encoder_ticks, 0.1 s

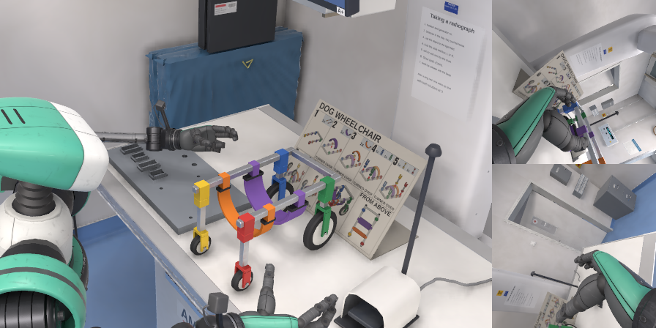R joints 11 47 22 137 -128 48 -64, 510 -249 344, 59 80 11, 80 -56 -21, 96, tips 15 -12 123, 21 106 124, 4 106 125, -13 107 122, -28 104 102. L joints -47 71 45 92 17 44 161, 486 473 226, 42 -88 25, -91 -42 2, 74, tips 15 -2 124, 23 -91 125, 6 -91 125, -10 -40 66, -21 -39 59. Torso joints 216. Base. Camera 238 -1001 1066, 18 83 -52, 98 -18 5
2172,2585,2294,3606,595,2596,1320,96,15,-12,123,21,106,124,4,106,125,-13,107,122,-28,104,102,1514,2852,2564,3099,2244,2548,3879,74,15,-2,124,23,-91,125,6,-91,125,-10,-40,66,-21,-39,59,216,0,0,2048

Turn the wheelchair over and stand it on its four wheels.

done
